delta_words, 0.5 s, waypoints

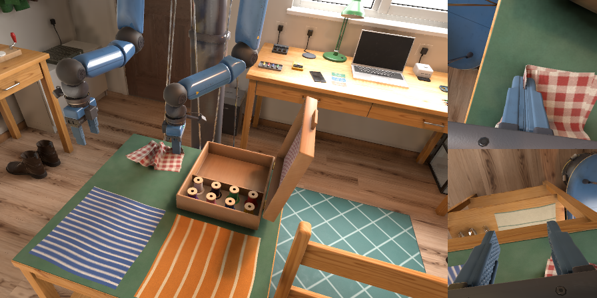R -408 594 784, 0 100 0, 27 0 96, 60. L -121 668 829, 0 100 0, -8 0 -100, 2. Base. Camera 1465, 5 62 79, 100 -8 0

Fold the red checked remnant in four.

R right 0 L right 9 cw 2 open 1 B500500500
